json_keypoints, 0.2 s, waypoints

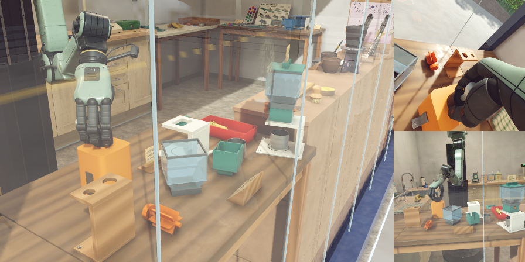R 486 -296 148, 0 0 -100, 49 -87 0, 33, tips 21 30 148, 27 83 150, 5 83 150, -17 77 145. Camera 1003 -984 490, -35 86 -37, 92 38 1
{"arm": {"points": [485.8, -296.7, 267.6, 473.1, -273.2, 147.6, 499.3, -319.8, 147.6], "thumb": [20.9, 30.4, 148.3], "index": [26.9, 83.3, 149.8], "middle": [4.5, 82.5, 149.9], "ring": [-16.7, 76.9, 145.5]}}

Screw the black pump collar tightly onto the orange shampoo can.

{"arm": {"points": [486.0, -298.0, 267.5, 483.0, -278.9, 147.5, 490.0, -317.1, 147.5], "thumb": [23.9, 73.6, 130.3], "index": [26.1, 56.2, 140.7], "middle": [5.3, 67.2, 144.7], "ring": [-16.7, 76.8, 145.5]}}
